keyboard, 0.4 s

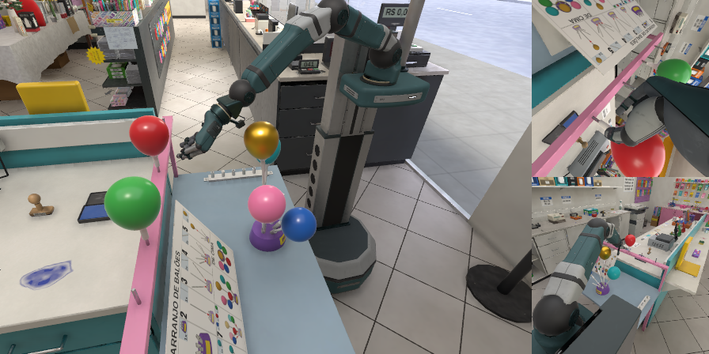R -229 442 709, -85 50 13, -2 22 -97, 16, tips 15 25 125, 15 68 125, 6 44 74. Base. Camera 673, 2 60 80, 100 -3 0

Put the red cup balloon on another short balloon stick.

> a32 f24 s13 k10 e3 j5
